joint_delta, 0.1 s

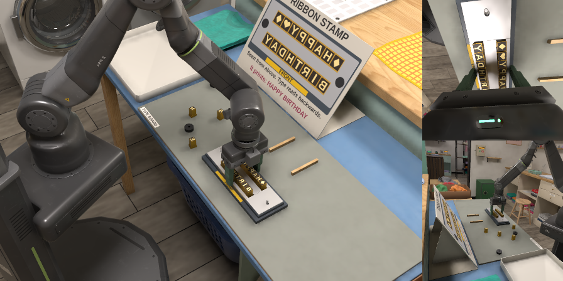R joints 54 47 92 0 41 60, 285 -429 45, -1 0 -100, 92 -40 -1, 75. Torso joints 445. Base. Camera -471 -849 1072, 57 39 -72, 56 -83 -1

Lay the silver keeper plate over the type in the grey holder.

R499499504500493501512 B500500500
